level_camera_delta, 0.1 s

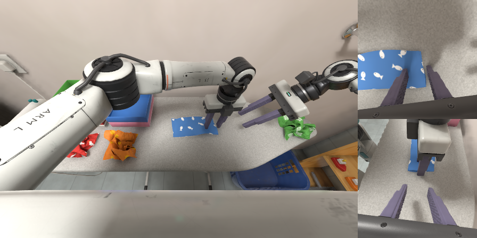R 263 391 277, -64 77 0, 0 0 100, 50. L 149 446 281, -4 100 -1, 99 4 12, 45. Base. Head 0 55. Camera 1340, 0 82 57, 100 0 0

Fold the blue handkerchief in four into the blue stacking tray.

R500500500 L500506500 B500500500 E500500
